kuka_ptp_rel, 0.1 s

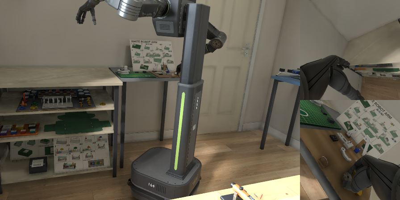R joints -59 17 31 113 33 -28 8, 161 -457 818, 1 -1 -100, 90 -43 1, 10, tips 13 23 104, 13 56 105, 5 36 55, -8 33 49, -18 33 44. L joints -60 74 79 131 80 -76 26, 378 402 1196, 0 0 -100, -100 0 0, 81, tips 13 10 103, 18 -89 104, 3 -90 105, -11 -90 102, -24 -88 86. Torso joints 845. Base. Camera -635 1472 1205, 46 -84 -29, -86 -50 6

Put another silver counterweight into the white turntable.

R: PTP_REL {A1 -0.74, A2 0.24, A3 0.50, A4 1.08, A5 0.36, A6 -0.50, A7 0.18}
R: GRIP(0.0)
